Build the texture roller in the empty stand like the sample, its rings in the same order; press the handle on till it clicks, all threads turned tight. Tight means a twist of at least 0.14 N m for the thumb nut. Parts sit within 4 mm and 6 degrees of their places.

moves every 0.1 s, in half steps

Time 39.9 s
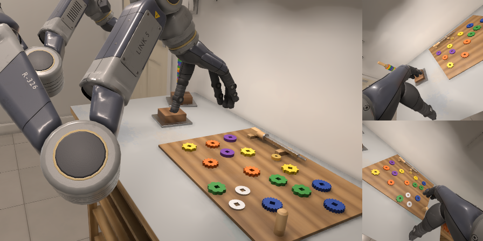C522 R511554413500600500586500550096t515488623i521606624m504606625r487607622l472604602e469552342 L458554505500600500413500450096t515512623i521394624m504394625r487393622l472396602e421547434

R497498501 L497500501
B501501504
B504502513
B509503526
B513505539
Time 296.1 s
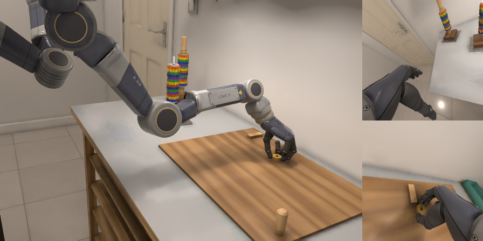C522 R580619485500600500598500481024t515529624i524567625m506567624r490540563l479539557e488576446 L396565567500600500459500409096t515512623i521394624m504394625r487393622l472396602e408558488

R496476500t501511498r500500497
R495452501r500500497l501501498
R488426509500492500500t501511497r500500497l500500498
R478414517500482500500
R466426529500474500500r500501498l500501498
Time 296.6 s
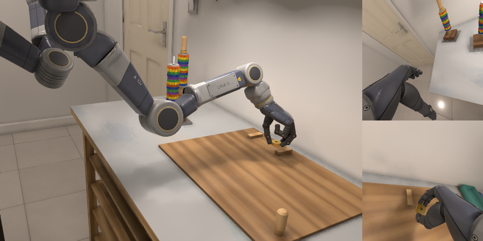C522 R578605487500600500599500488023t515528624i524567625m506567624r490540559l479539553e488576446 L396565567500600500459500409096t515512623i521394624m504394625r487393622l472396602e408558488

R457446537500468500500
R453458539500464500500
R452464541500464500500r499501498l500501499e499502495
R452464541500464500500
R453464539500464500500
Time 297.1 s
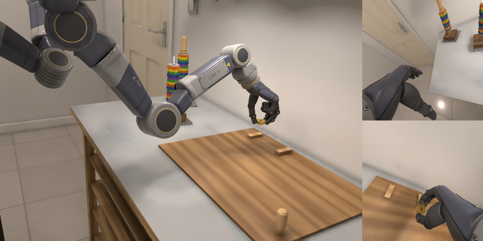C522 R566593498501600500598499521023t515528624i524567625m506567624r490541557l479541551e487577446 L396565567500600500459500409096t515512623i521394624m504394625r487393622l472396602e408557488

R453464539500464500500r500502499
R455464541502464501500
R455462541501464503500
R453462539500464500500
R452464541500464500500
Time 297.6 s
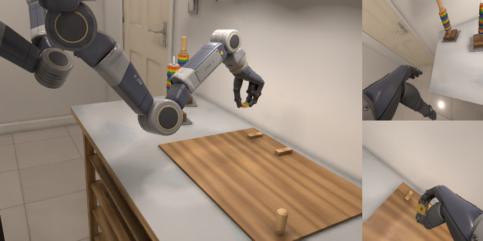C522 R553583510500600500584500554023t515528624i524567625m506567624r490543556l478541551e488576447 L396565567500600500459500409096t515512623i521394624m504394625r487393622l472396602e408558488

R453464539500464500500
R453464539500464500500
R452464541502464501500
R453462539502464501500
R453464539500464500500
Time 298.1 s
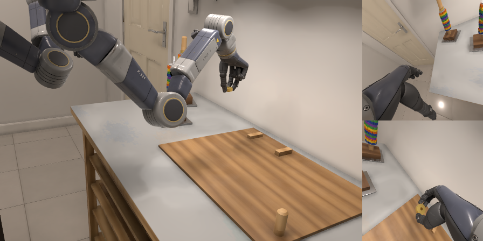C522 R540574521500600500561500580023t515528624i524567625m506567624r490543556l478541551e491572452 L396565567500600500459500409096t515512623i521394624m504394625r487393622l472396602e408558488

R453464539500464500500e518474517
R453464539500464500500
R453464539500466500500
R453464539500466500500
R452464541502464501500
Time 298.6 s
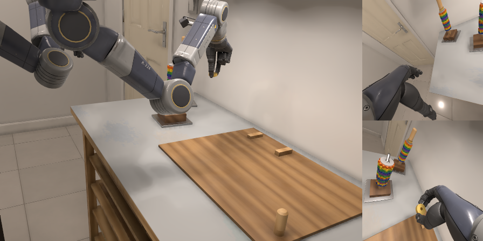C522 R528564533500600500530500595023t515528624i524567625m506567624r490543556l478541551e495565458 L396565567500600500459500409096t515512623i521394624m504394625r487393622l472396602e408557488

R453464539501464503500
R453464539500464500500
R453464539500464500500
R452466541500464500500
R452468541500464500500
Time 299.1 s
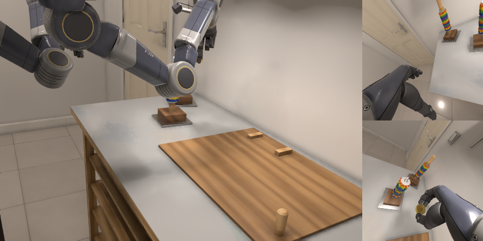C522 R515555545500600500495500600023t515528624i524567625m506567624r490543556l478541551e497555468 L396565567500600500459500409096t515512623i521394624m504394625r487393622l472396602e408557488

R450476540502464501500
R450482540502466501500
R449490542500466500500
R449496542500466500500
R454502538501470498500
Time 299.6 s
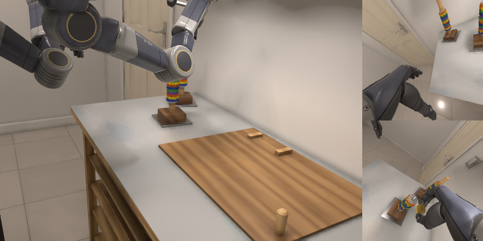C522 R503551555499600499464500593023t515528624i524567625m506567624r490543556l478541551e494547478 L396565567500600500459500409096t515512623i521394624m504394625r487393622l472396602e408557488

R463502531503474499500
R469502524502478501500
R475502518500484500500
R484502511500490500500
R490498505
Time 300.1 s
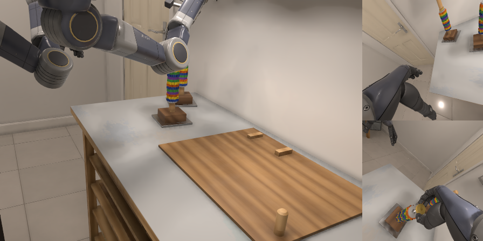C522 R495552563499600500445500583023t515528624i524567625m506567624r490543556l478541551e491544484 L396565567500600500459500409096t515512623i521394624m504394625r487393622l472396602e408557488

R495498501500498500500
hold
hold
hold
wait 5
R497500498501500498500
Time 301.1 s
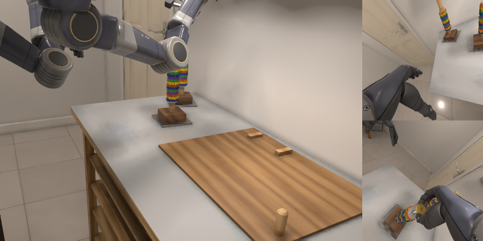C522 R495552564499600500444500583023t515528624i524567625m506567624r490543556l478541551e491543484 L396565567500600500459500409096t515512623i521394624m504394625r487393622l472396602e408557488

R497504498499500497500
R498508499499500497500
R498508499
R497506498
R497506498
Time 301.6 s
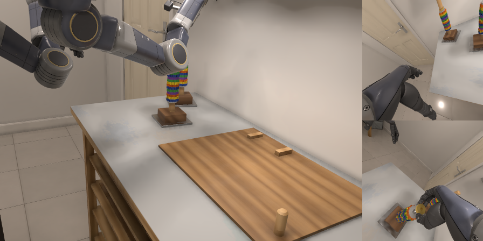C522 R495555564501600499444501583023t515528624i524567625m506567624r490543556l478541551e491545484 L396565567500600500459500409096t515512623i521394624m504394625r487393622l472396602e408557488

R497508498
R498510499
R498510499
R497508498
R497508498
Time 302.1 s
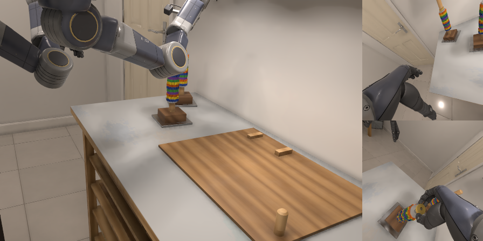C522 R495558564501600500444501583023t515528624i524567625m506567624r490543556l478541551e491547483 L396565567500600500459500409096t515512623i521394624m504394625r487393622l472396602e408557488

R498510496
R498510496502500501500
R498508499
R497504501
R496504500e504498498
